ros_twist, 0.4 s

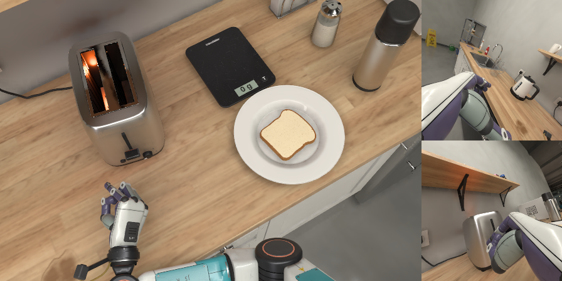R 640 -405 1011, 73 -62 -29, -41 -74 53, 0, tips 22 45 80, 18 50 119, 6 37 87, -9 31 78, -20 32 71. L 482 76 1180, 50 -75 -44, -83 -56 1, 93, tips 15 10 122, 21 -103 119, 4 -105 123, -13 -106 119, -28 -101 98. Camera 312 -195 1864, 15 -40 -91, -96 -27 -5

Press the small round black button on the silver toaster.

right_twist: {linear: {x: -0.024, y: -0.066, z: -0.097}, angular: {x: 0.48, y: 0.14, z: -0.33}}
right_gripper: {position: 0.000}
right_thumb: {thumb_x: 0.000, thumb_y: 0.000, thumb_z: 0.000}
right_index: {index_x: 0.000, index_y: 0.000, index_z: 0.000}
right_middle: {middle_x: 0.000, middle_y: 0.000, middle_z: 0.000}
right_ring: {ring_x: 0.000, ring_y: 0.000, ring_z: 0.000}
right_little: {little_x: 0.000, little_y: 0.000, little_z: 0.000}
left_twist: {linear: {x: 0.000, y: 0.000, z: 0.000}, angular: {x: 0.00, y: 0.00, z: 0.00}}
left_gripper: {position: 0.093}
left_thumb: {thumb_x: 0.000, thumb_y: 0.000, thumb_z: 0.000}
left_index: {index_x: 0.000, index_y: 0.000, index_z: 0.000}
left_middle: {middle_x: 0.000, middle_y: 0.000, middle_z: 0.000}
left_ring: {ring_x: 0.000, ring_y: 0.000, ring_z: 0.000}
left_little: {little_x: 0.000, little_y: 0.000, little_z: 0.000}
